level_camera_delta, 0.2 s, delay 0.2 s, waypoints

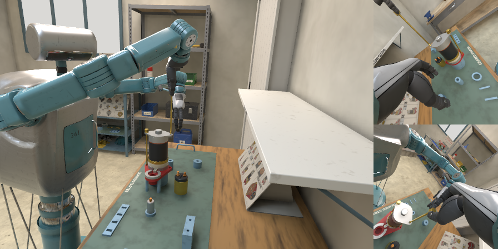R -49 143 859, -1 100 3, -20 -3 98, 2, tips 16 34 123, 16 58 125, 7 45 63. L -32 319 1040, 0 100 0, -19 0 98, 71, tips 16 -4 124, 24 -90 125, 7 -90 125. Base. Camera 1327, 1 30 96, 100 -4 0

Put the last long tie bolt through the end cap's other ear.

R500508500499500500498t502512496i502489496m500500500 L500500500499500499500t500500500i500500500m500499500 B500500500
